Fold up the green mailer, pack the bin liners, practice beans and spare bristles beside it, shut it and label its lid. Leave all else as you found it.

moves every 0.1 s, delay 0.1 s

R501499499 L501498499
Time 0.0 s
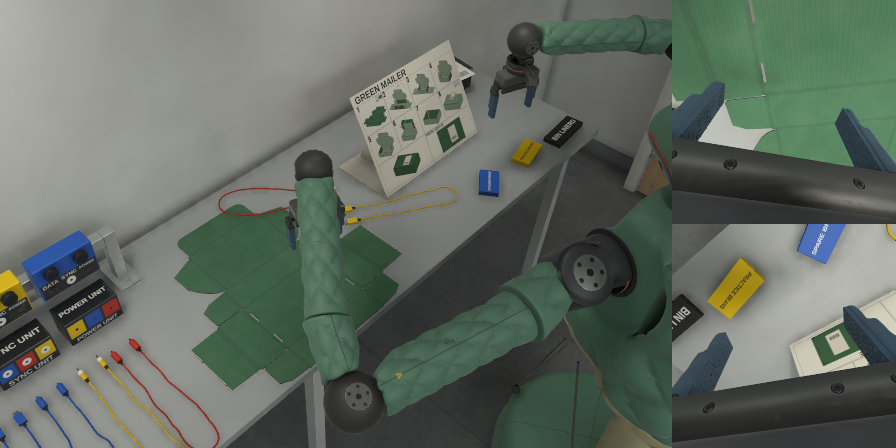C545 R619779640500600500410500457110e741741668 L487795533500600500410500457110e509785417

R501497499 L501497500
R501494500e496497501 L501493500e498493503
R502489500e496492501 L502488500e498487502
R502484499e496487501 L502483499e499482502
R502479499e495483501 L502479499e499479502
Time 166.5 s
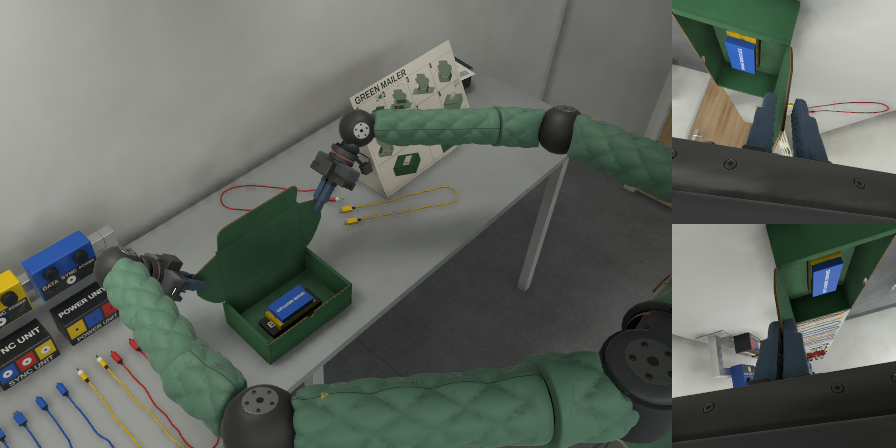C545 R486781544453572449568493427002e639750582 L426781487554571544432507573002e478715367

hold
R503498498500505500500 L503498499500495501500
R505498496501512500500e504496504 L505497497500488502500
R506498493502517501500e507494506 L508497494500483502500
R507498492502518501500e506494505 L509497494500482502500
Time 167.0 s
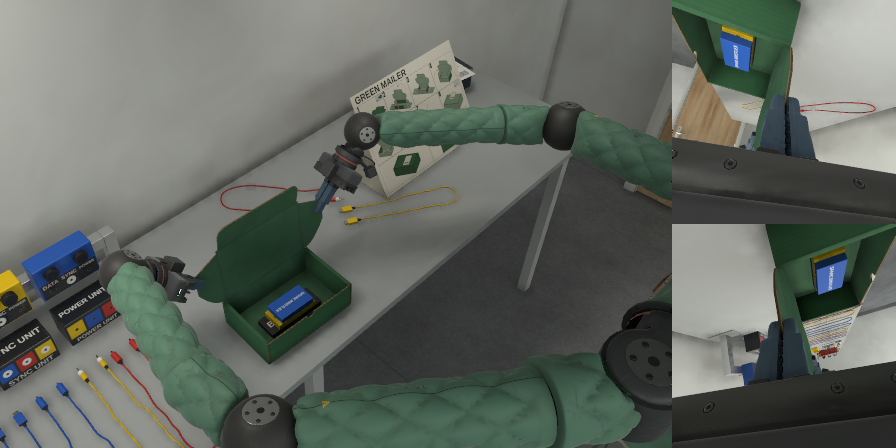C545 R487781542446572457557494418002e643748585 L428781486546572552422506562002e479714358

R506498492502519500500e505492504 L509497495500481502500
R505498492502518500500e500491502 L509498495501481501500
R505499491502519500500 L510498495501481502500
R505499491501519500500 L510498496501482502500
R504499491501518500500 L510498497501482501500e505496486
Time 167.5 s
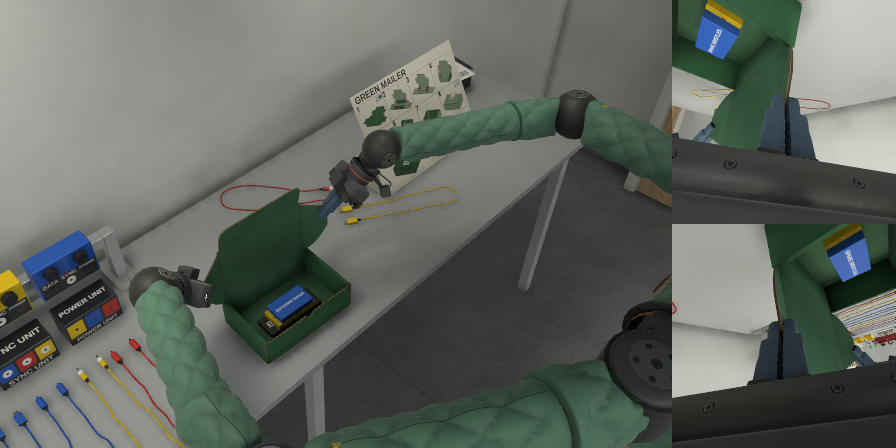C545 R490781537433572484521498402002e647743588 L432781483520573566404502528002e484712341

R503499491501518500500 L510498497501482501500
R503499491501519500500 L511498498501481501500
R502499491502518501500 L511498498501482501500
R502499491501518501500 L511498498501482501500
R501500490501519501500 L511499499501482501500
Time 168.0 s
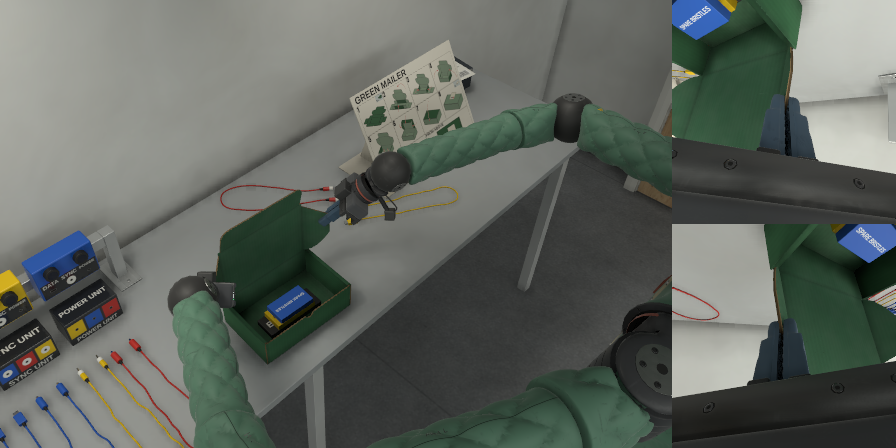C545 R491781533430571507490500400002e643746585 L437781482497572570400499496002e487708331

R500500491501519501500e477508486 L511499500501482501500e499496500
R500500491501518501500 L511499500502482501500e499502502
R500500491501518502500 L511499501502482501500e499510500
R500501490502518503500 L512500501503482501500
R500501490503517503500 L512502501504483502500
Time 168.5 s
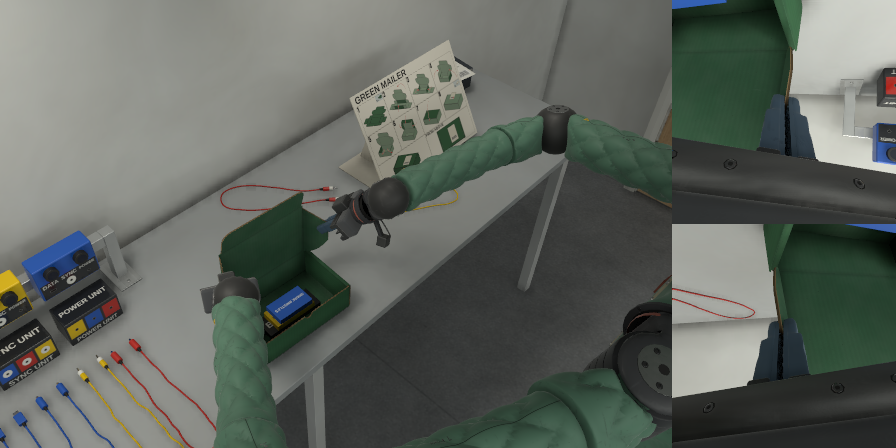C545 R490782527435567536453502412002e632750578 L442782482468568566409498459002e489710327

R500502490503517504500 L512501501504483502500
R500502491502517504500 L512501501505483502500
R500502491502517505500e475511478 L511502502505483502500
R500503491502517505500e475510477 L511502502506484502500
R500503491503516506500e477512477 L511503501507485503500
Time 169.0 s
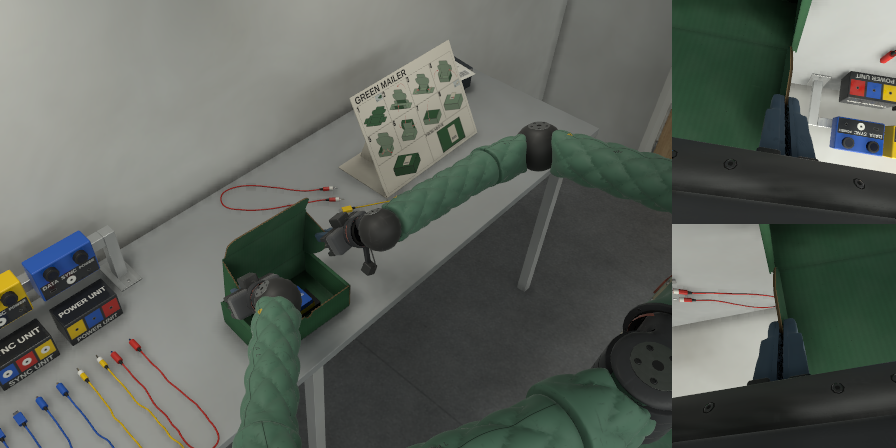C545 R489783523444560557429500429002e621755569 L447783483447561559425499434002e488715329

R502505491506511508500e485512483 L510505498508489505500
R507509491509505511500e494512490 L510508495511495509500
R510512490512501512500e498510494 L510510492513499512500
R510513491513500512500e498510494 L510512491513500512500
R509514492513500513500e497510493 L509513491513500513500
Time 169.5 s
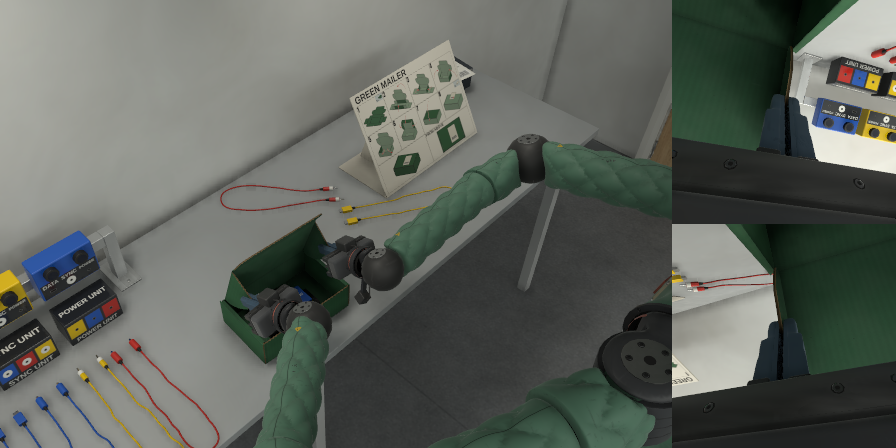C545 R493789517439534572423497436002e618759565 L452789479432533565432504427002e489724326

R508515493513500513500 L508514492512500513500
R508515494514500513500 L508515494512500513500
R507515495513500513500 L507515495513500513500e497520511
R506512496510500510500 L506510496510500510500e497515510
L504504498e497507508
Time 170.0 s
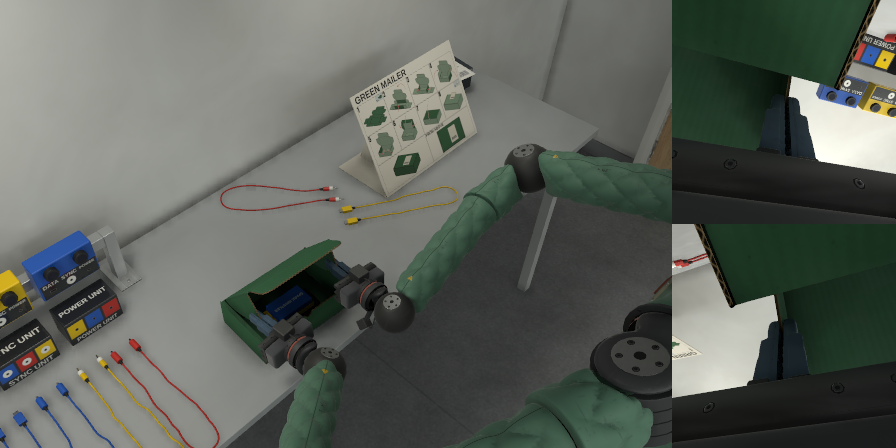C545 R495796515435505576424495435002e617764561 L455797476428505569431505428002e490733327

L502499500
hold
hold
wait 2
L501498501
L501498501500500500500
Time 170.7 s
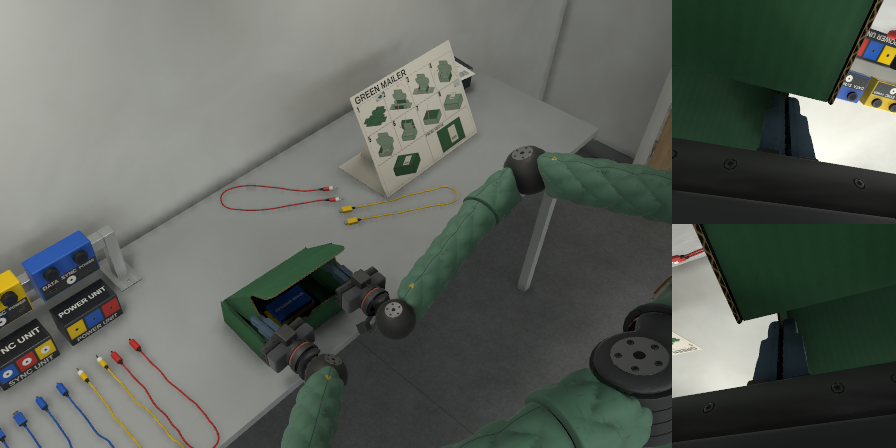C545 R495796515435504576424495435002e617764561 L455797476428504569431505428002e490733328

hold
R501499499500500500500
hold
R501499499500500500540
R501499500500500500540
R501498500500500500540
R501497500500500500533
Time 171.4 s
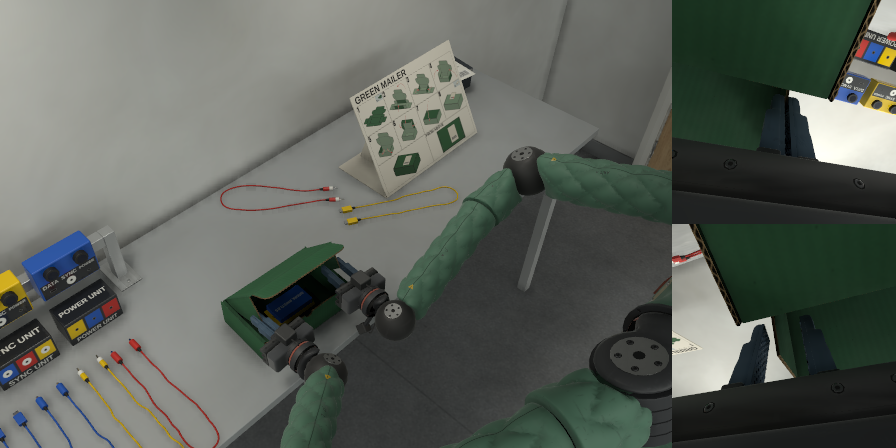C545 R495797514435504576424496435054e617765561 L455797477428505569431505428002e490733328

hold
hold
R504498497
R516498482500501500500e496505493
R527496469499501499500e495506492
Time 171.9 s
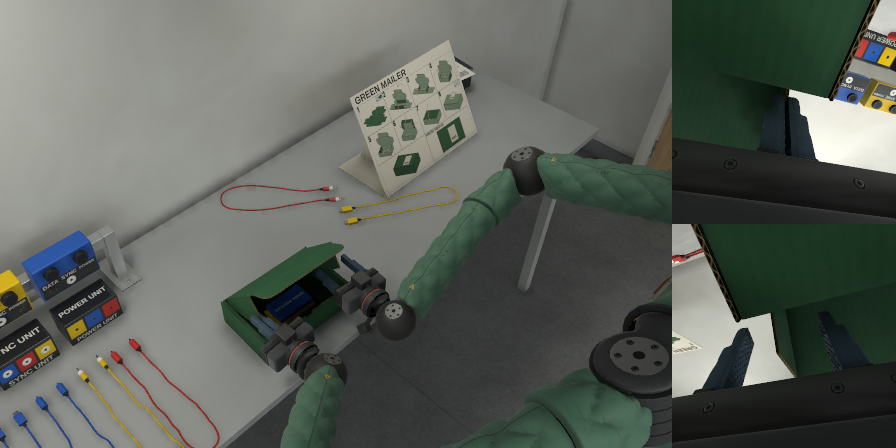C545 R499796509436504576423496436065e616765560 L455797477428505569431505428002e490733328

R528490475498498493500e501499501
R524484492497495487500e510490514
R521481504496494484500e515483521
R520482507495493483500e515481521
R518482506495493483500
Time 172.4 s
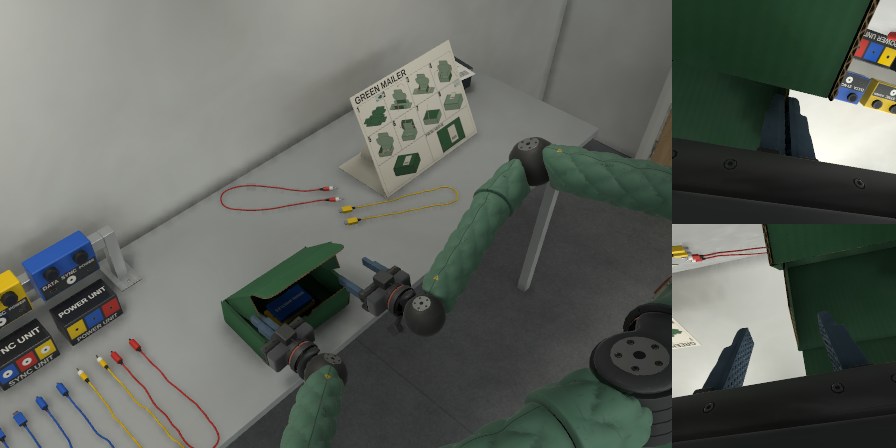C545 R510789506432523570430508429065e622759568 L455797477428505569431505428002e490733328

R518482506495493482500
R517482506496493483500
R515482506496493484500e512479515
R508482504496492483500
R499481502497491484500
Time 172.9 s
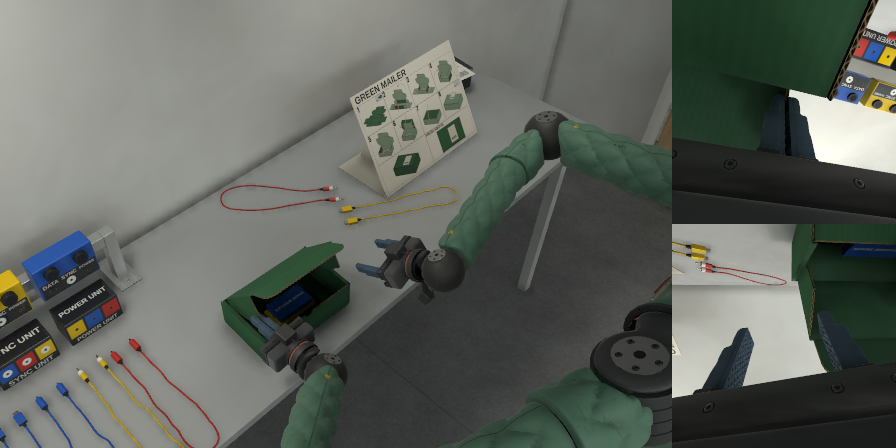C545 R517780509436553556448524418065e630747577 L455797476428504569431505428002e490733328

R493481500498490484500
R490481500499490484500
R488480500498490484500e491473500
R489481499498490485500e490475498
R489479499498489485500
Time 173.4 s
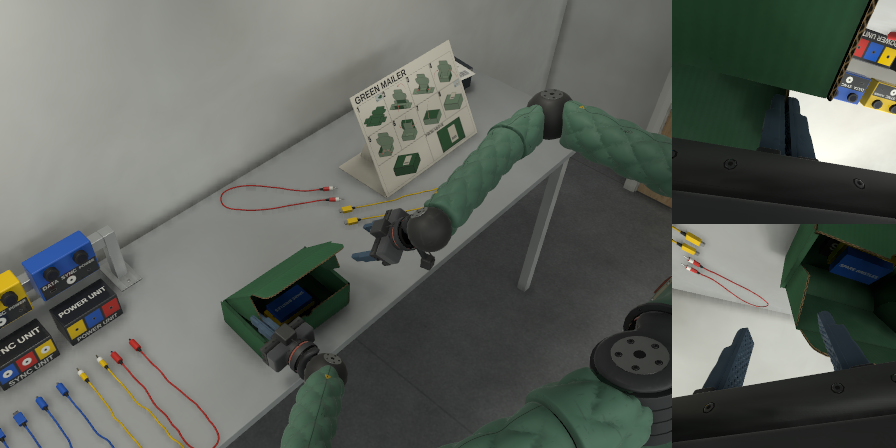C545 R511770509445572542473533409065e627734579 L455797477428505569431505428002e490733328

R489480500498489484500
R490480501499489484500
R490479500499490485500
R490480499498490485500
R489481499498489485500
